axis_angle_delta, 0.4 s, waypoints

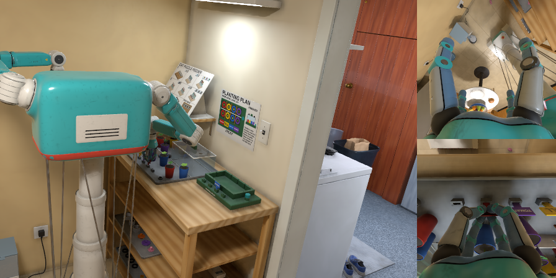R 334 -414 52, 0 0 -100, 70 -71 0, 5, tips 0 -9 124, 10 0 124, 0 9 125, -10 0 124. L 415 51 365, 0 0 -100, 0 -100 0, 126, tips 0 73 123, 73 0 123, 0 -73 123, -73 0 123. Base. Camera -1435 420 872, 78 -54 -32, -53 -84 12

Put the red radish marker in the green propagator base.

right position: -0.6 -0.6 3.2; gripper: 0.0; thumb: 0.0 1.4 -0.8; index: -1.6 0.0 -1.0; middle: 0.0 -1.9 -1.2; ring: 1.7 0.0 -1.1
left position: 0.0 0.0 0.0; rotation: 0.10 1.00 -0.02 0.1
